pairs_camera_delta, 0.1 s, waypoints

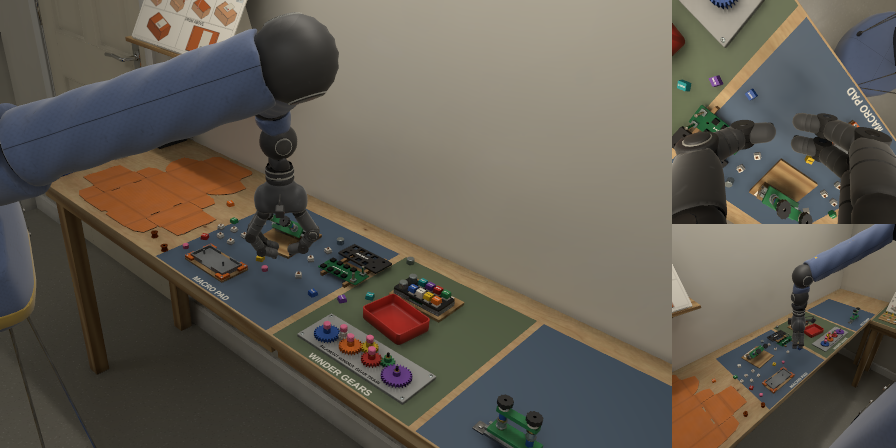R -116 64 1543, 0 88 48, -100 -1 1, 18, tips 0 -21 158, 15 19 160, -15 20 160. Base. Camera 1699, 1 -87 -49

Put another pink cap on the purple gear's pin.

position x=-40 y=-18 z=+58 rotation rx=+0.8 ry=-38.3 rz=-20.5 grip=-1 thumb thumb_x=+0 thumb_y=+0 thumb_z=+0 index index_x=+0 index_y=-1 index_z=+0 middle middle_x=+0 middle_y=+0 middle_z=+0 | base forward=+0 left=+0 turn_left=+0.1
